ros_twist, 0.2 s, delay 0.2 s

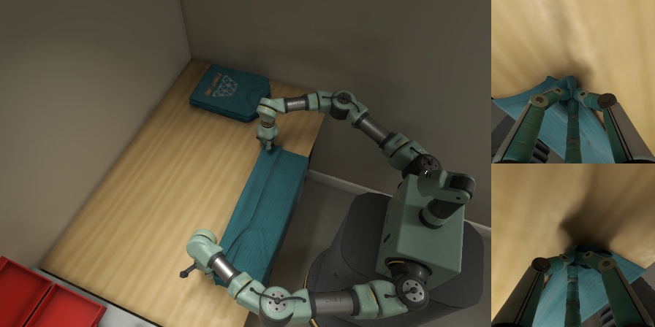R 627 -291 51, 0 0 -100, -100 2 0, 2, tips 0 -6 147, 6 7 146, -11 6 146. L 635 295 51, 0 0 -100, 100 -1 0, 2, tips 0 7 146, 7 -7 146, -9 -5 143. Base. Camera 356 572 1297, 22 -50 -84, -93 -36 -3

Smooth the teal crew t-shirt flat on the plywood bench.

right_twist: {linear: {x: 0.006, y: 0.001, z: -0.006}, angular: {x: 0.00, y: 0.00, z: 0.00}}
right_gripper: {position: 0.036}
right_thumb: {thumb_x: 0.000, thumb_y: 0.000, thumb_z: 0.000}
right_index: {index_x: 0.000, index_y: 0.000, index_z: 0.000}
right_middle: {middle_x: 0.000, middle_y: 0.000, middle_z: 0.000}
left_twist: {linear: {x: 0.006, y: 0.000, z: -0.005}, angular: {x: 0.00, y: 0.00, z: 0.00}}
left_gripper: {position: 0.032}
left_thumb: {thumb_x: 0.000, thumb_y: 0.000, thumb_z: 0.000}
left_index: {index_x: 0.000, index_y: 0.000, index_z: 0.000}
left_middle: {middle_x: 0.000, middle_y: 0.000, middle_z: 0.000}
cmd_vel: {linear: {x: 0.121, y: 0.000}, angular: {z: 0.00}}
